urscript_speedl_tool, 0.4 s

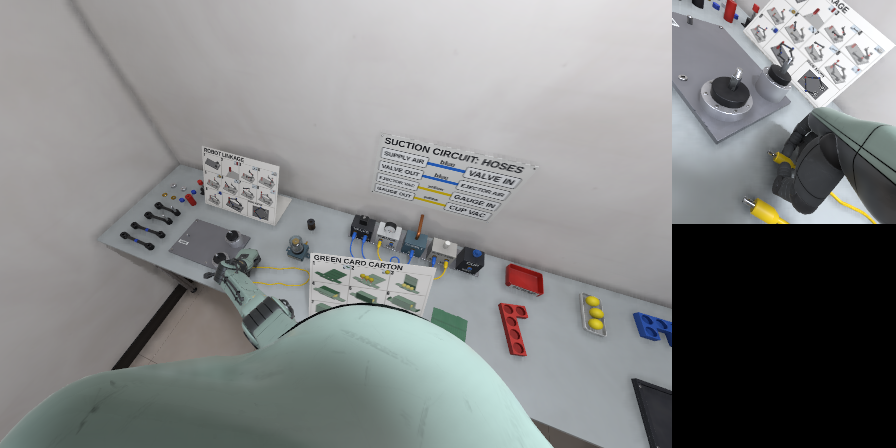R -380 992 462, 0 100 0, 5 0 100, 0, tips 22 42 127, 25 68 130, 8 53 83, -13 49 74. Base. Head 20 55. Camera 993, 0 82 58, 100 0 0

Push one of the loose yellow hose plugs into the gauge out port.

speedl(in_tool([-0.062, 0.037, -0.130, -0.12, 0.01, 0.06]), a=5)
rq_move(254)
set_thumb([0.000, 0.000, 0.000])
set_index([0.000, 0.000, 0.000])
set_middle([0.000, 0.000, -0.010])
set_ring([0.000, 0.003, -0.008])
set_base([0.000, 0.000, 0.000])
set_head([0.00, 0.00])
